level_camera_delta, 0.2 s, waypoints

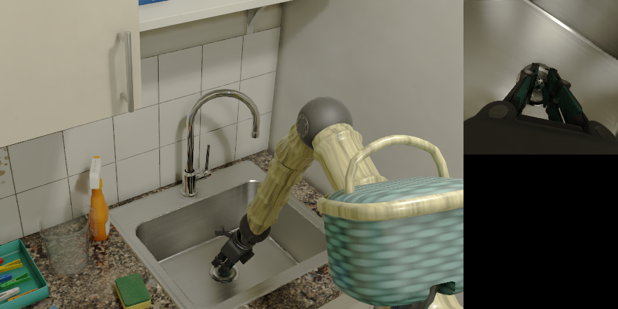R 43 1279 1310, -34 89 29, 65 0 76, 19. Camera 1313, 3 56 83, 100 -5 0

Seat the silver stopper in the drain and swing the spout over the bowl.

R501495499500501500521
